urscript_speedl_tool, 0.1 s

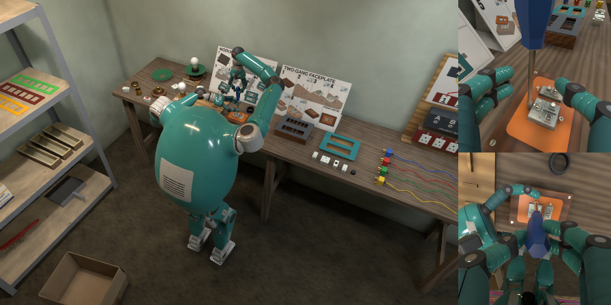R 46 1134 1551, 0 100 1, 96 0 -28, 15, tips 0 -16 145, 12 17 146, -12 16 146. L 45 1257 1549, 94 33 -11, -12 1 -99, 46, tips 0 31 146, 12 -31 147, -12 -32 147. Base. Camera 2171, 0 73 68, 100 0 0

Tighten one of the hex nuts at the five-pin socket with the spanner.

speedl(in_tool([0.000, 0.000, -0.006, 0.00, 0.00, 0.00]), a=5) # right
rq_move(254) # right
set_thumb([0.000, 0.000, 0.000]) # right
set_index([0.000, 0.000, 0.000]) # right
set_middle([0.000, 0.000, 0.000]) # right
speedl(in_tool([0.000, 0.000, 0.000, 0.00, 0.00, 0.00]), a=5) # left
rq_move(155) # left
set_thumb([0.000, 0.000, 0.000]) # left
set_index([0.000, 0.000, 0.000]) # left
set_middle([0.000, 0.000, 0.000]) # left
set_base([0.000, 0.000, 0.00])
